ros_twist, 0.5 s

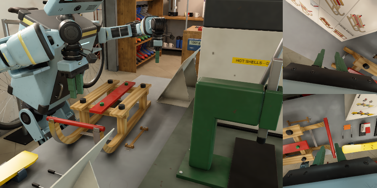R 404 -395 1106, 1 0 -100, 4 -100 0, 32. L 454 335 1054, -1 0 -100, 33 -94 0, 33. Base. Camera 915 -1079 1436, -34 86 -38, 93 37 1

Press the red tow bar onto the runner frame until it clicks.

finished: true
